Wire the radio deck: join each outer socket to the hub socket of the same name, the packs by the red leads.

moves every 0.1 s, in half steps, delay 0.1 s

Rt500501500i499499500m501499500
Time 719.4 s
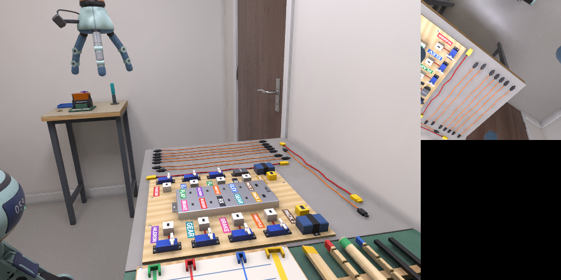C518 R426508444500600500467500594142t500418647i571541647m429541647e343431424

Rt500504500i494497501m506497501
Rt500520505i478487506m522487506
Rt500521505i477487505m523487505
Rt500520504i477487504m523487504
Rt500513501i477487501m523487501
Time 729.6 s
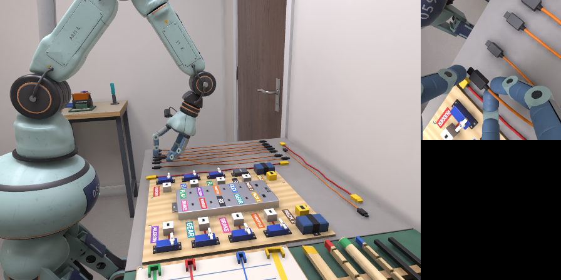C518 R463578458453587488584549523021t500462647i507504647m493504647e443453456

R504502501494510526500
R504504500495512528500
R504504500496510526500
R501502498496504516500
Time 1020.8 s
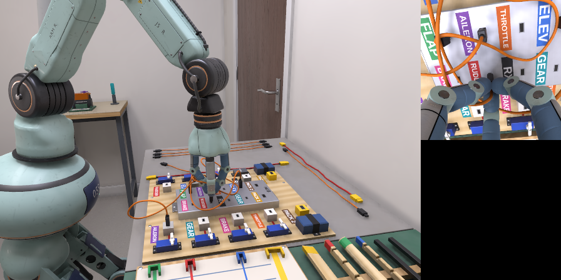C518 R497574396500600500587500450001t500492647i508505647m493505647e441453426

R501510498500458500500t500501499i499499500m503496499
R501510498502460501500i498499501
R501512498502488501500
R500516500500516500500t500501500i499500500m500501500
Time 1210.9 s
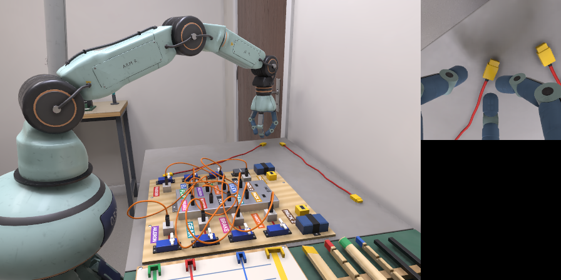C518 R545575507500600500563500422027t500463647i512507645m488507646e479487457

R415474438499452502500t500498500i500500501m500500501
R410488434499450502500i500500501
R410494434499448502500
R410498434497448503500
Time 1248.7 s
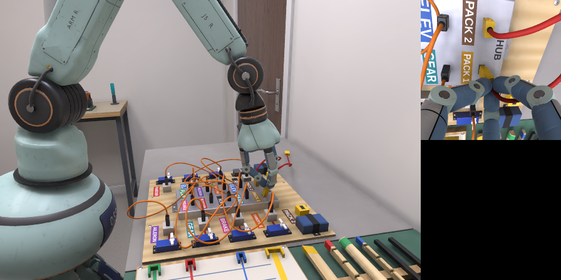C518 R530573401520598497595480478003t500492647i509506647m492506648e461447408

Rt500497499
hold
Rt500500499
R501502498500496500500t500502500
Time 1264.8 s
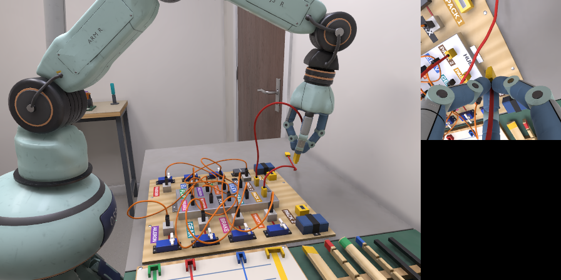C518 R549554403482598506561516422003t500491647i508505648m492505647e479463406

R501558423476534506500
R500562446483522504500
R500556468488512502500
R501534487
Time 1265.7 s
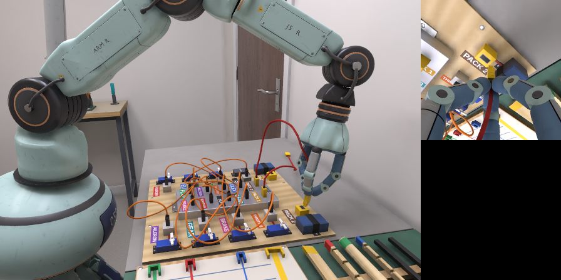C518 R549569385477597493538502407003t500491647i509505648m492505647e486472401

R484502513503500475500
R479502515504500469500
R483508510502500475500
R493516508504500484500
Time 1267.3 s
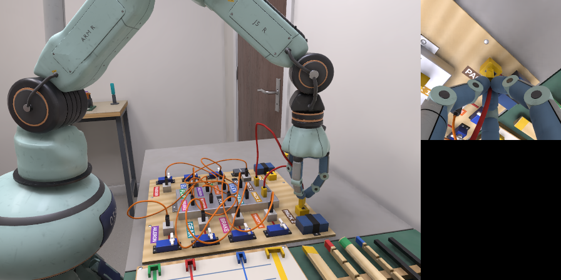C518 R547573388501600500538499407001t500490648i508504648m493503647e477461401

R500490500t500506493i497501498m496506499
R502486501t500504496i496501498m498503499
R500490500t500502499i495499497m500499500
R500496500t500501501i496496497
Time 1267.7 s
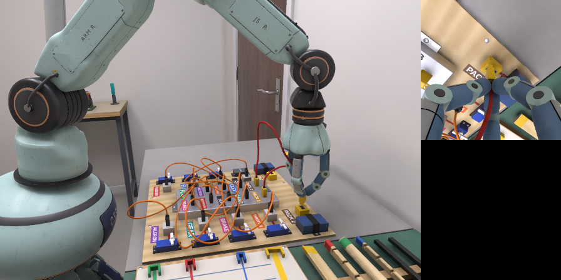C518 R547571388500600500538500407003t500492645i507506647m491507646e476460401

Rt500500502i496494498
Ri496491497m502498500
Ri496490498
R500500500500490500500i496489497
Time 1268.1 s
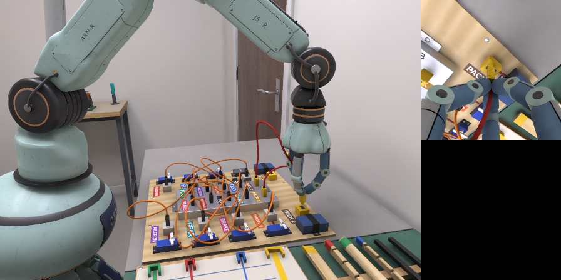C518 R547571388500600500538500407003t500491647i507505647m491505647e476460401

R501500496500474500500i498496498
R500500494502458501500i499499499
R499498491501446503500i500501499
R500498489499440502500
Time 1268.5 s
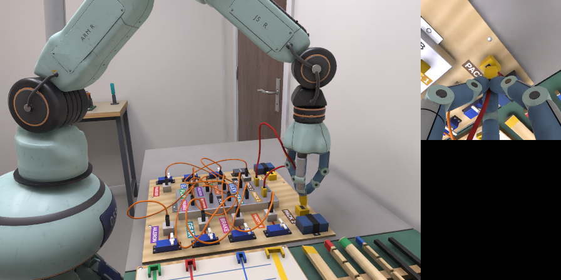C518 R547571387500600500554500416003t500489648i507503647m492504647e476460400

R502498490500436500500
R502500490502436501500
R500500489502438501500
R501498492502446501500
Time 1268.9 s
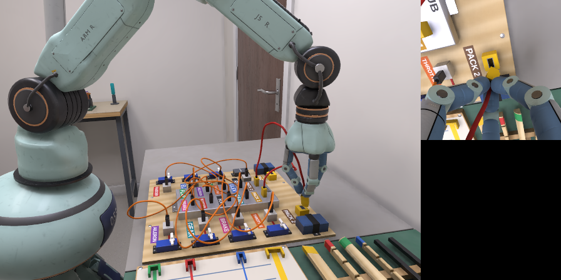C518 R547570385499600501586501449003t500490648i508504647m492505647e477461399

R500498494500456500500
R500500496500472500500
hold
hold
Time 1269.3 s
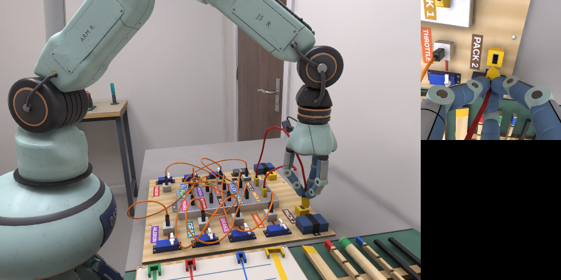C518 R547570384499600501598501480003t500490648i508504647m492505647e477461399

hold
R502500501499520502500
R503500499500542506500
R504500500500558506500
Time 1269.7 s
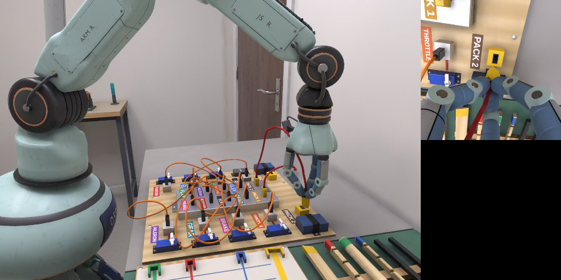C518 R547570384498600501597502475003t500490648i508504647m492505647e477461398

R506500500500568506500
R504500500499572508500
R505500498496572509500
R507498499494572509500
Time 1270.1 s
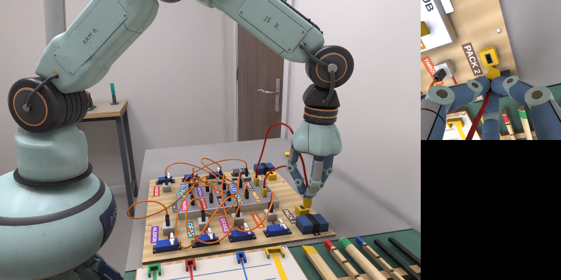C518 R548570384493600502574507433003t500490648i508504647m492505647e479464398

R504500500494570509500
R503500499497558507500
R504500500498542506500
R502500501497524503500
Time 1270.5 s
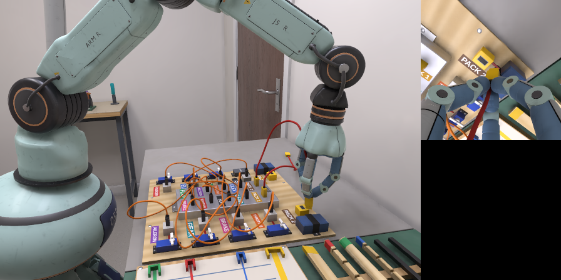C518 R549570383488599503532507406003t500490648i508504647m492505647e482467397

hold
hold
hold
R497502507500476500500
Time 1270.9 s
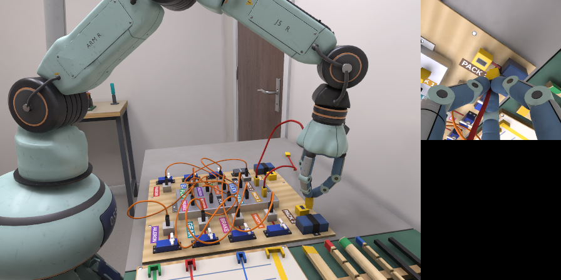C518 R549570383487599503522506403003t500490648i508504647m492505647e482467397

R491504518500452500500
R488506523498444499500
R490508520498446499500
R493512512500466496500
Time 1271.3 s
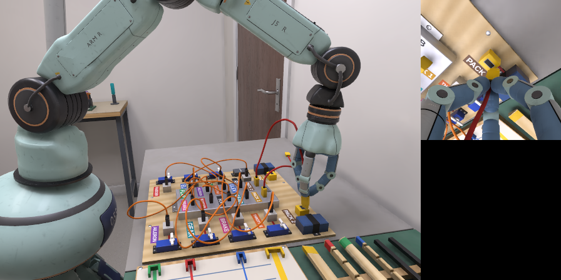C518 R547571386487599499548505413003t500490648i508504647m492505647e481466400

R496516505501488492500
R497512501504498484500
R500512500506500481500
R498516499503500486500
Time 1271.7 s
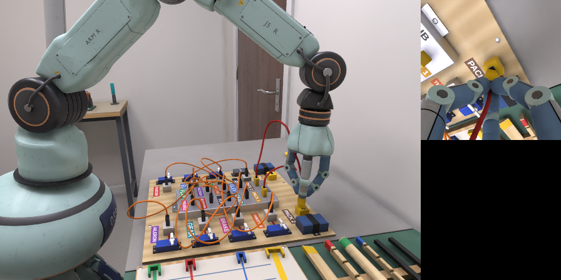C518 R547573388494600498562502421002t500491647i507505647m492505647e479463401

R498520499i499498500
R500526500t500501500i499497500
R498532499i499496500
R498532499t500502500i499495500
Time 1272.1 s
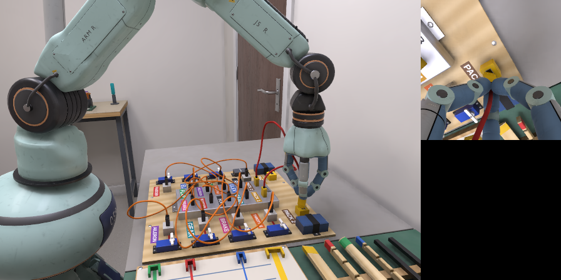C518 R547573388501600500562499422002t500491646i507505646m492505647e477461401

Ri499494500
R498524499t500503501i499493501
R499516497i499492501
R499510497
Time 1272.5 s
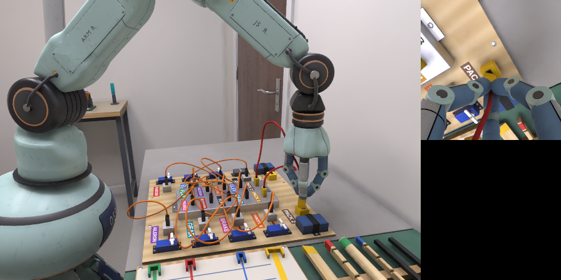C518 R547573388501600500562499422002t500492647i507505647m492505647e477461401

R498502499t500500499i500499499
R498496499t500502497i500499497
R498490499
R500490500t500502499i499499499
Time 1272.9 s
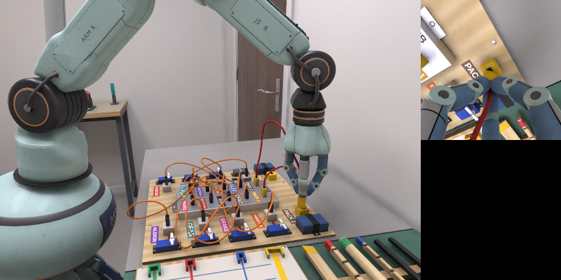C518 R547572388500600500562500422002t500490648i508504647m492505647e477461401

hold
hold
hold
R496498500500522500500
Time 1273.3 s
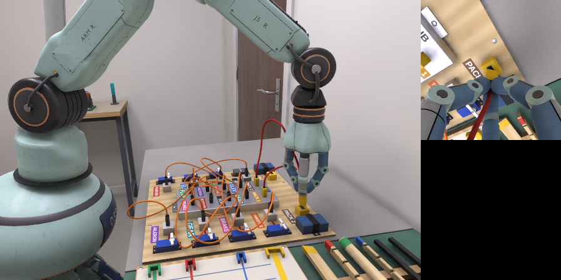C518 R547571388500600500562500421002t500490647i508504647m492505647e476460401

R493498501502546501500
R491498501501562503500
R489498500501568503500
R488498502501572503500
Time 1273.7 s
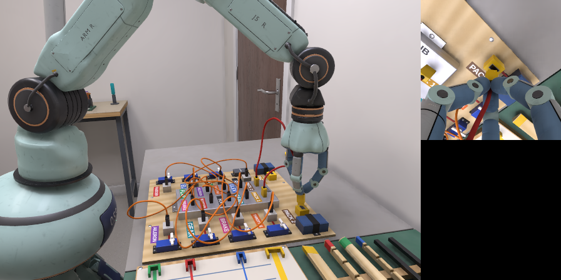C518 R545571388499600501536501407002t500491647i508504647m492505647e476459401

R488498502501572503500
R489500500500560504500
R492500499499546502500
R496500500499524502500
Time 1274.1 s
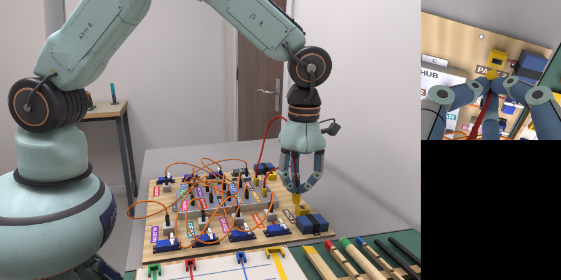C518 R543570389498600502487502401002t500491647i508504647m492505647e475459401

hold
R500500500500502500500
hold
hold
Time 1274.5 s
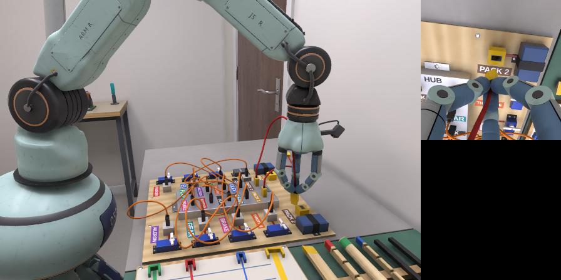C518 R543570389497600502475501403002t500491647i508504647m492505647e474458401

R505500504500514500500
R510500508500532500500
R513502512500546500500
R512502513500554500500
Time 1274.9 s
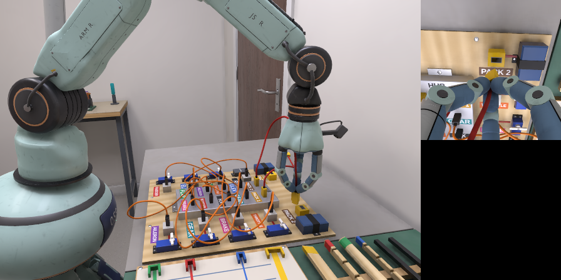C518 R544570389498600502464501407002t500491647i508504647m492505647e475459401

R514502514500556500500
R514500514500554500500
R511500511499546502500
R508500507500536500500
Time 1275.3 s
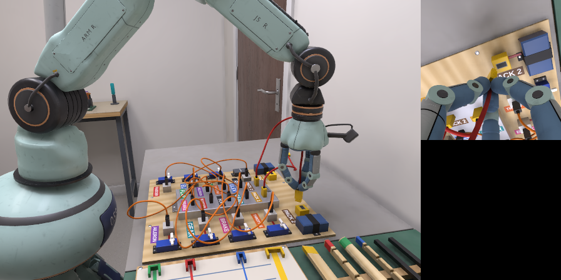C518 R546570392498600503430501429002t500491647i508504647m492505647e476460402

R505502504500518500500
hold
R500500500500500500500
hold
